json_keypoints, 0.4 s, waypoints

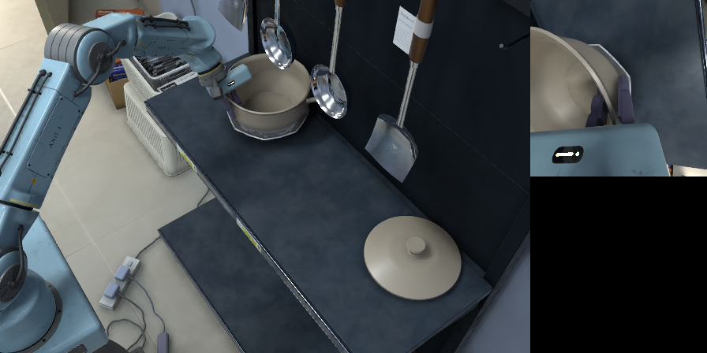R 669 186 93, 14 -55 -82, -96 13 -24, 13. Camera 180 -674 1114, 34 51 -79, 82 -57 -1
{"arm": {"points": [652.8, 251.8, 192.1, 685.3, 183.8, 97.2, 653.3, 188.0, 89.2]}}

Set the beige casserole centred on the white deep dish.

{"arm": {"points": [652.0, 252.7, 184.7, 679.7, 185.2, 88.9, 660.6, 187.7, 83.7]}}
